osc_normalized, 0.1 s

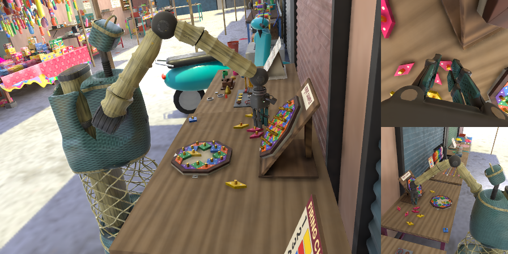R 806 -189 74, -1 0 -100, -84 -55 1, 26. Base. Camera 621 -1534 707, -11 91 -41, 99 5 -15

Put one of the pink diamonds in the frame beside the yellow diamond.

[0.143, 0.041, 0.001, 0.000, 0.000, 0.000, 0.53, 0.000, 0.000, 0.000]
